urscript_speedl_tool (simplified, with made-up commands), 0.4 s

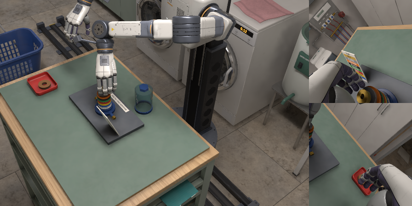R -287 909 1332, 0 100 0, -56 0 -83, 66, tips 15 6 124, 21 87 125, 4 88 125, -12 88 122, -28 90 109. L -172 964 1072, -1 100 0, -9 0 100, 32, tips 15 -24 124, 21 -71 125, 4 -73 125, -12 -73 121, -28 -75 110. Base. Camera 2024, 2 70 72, 100 -3 0

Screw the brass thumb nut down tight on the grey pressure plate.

right: speedl(in_tool([0.000, 0.000, 0.000, 0.00, 0.00, 0.00]), a=5)
right: rq_move(80)
right: set_thumb([0.000, 0.000, 0.000])
right: set_index([0.000, 0.000, 0.000])
right: set_middle([0.000, 0.000, 0.000])
right: set_ring([0.000, 0.000, 0.000])
right: set_little([0.000, 0.000, 0.000])
left: speedl(in_tool([0.001, -0.005, 0.000, 0.00, 0.00, -1.58]), a=5)
left: rq_move(158)
left: set_thumb([0.000, 0.002, 0.000])
left: set_index([0.000, 0.000, 0.000])
left: set_middle([0.000, 0.000, 0.000])
left: set_ring([0.000, 0.000, 0.000])
left: set_little([0.000, 0.000, 0.000])
set_base([0.000, 0.000, 0.000])
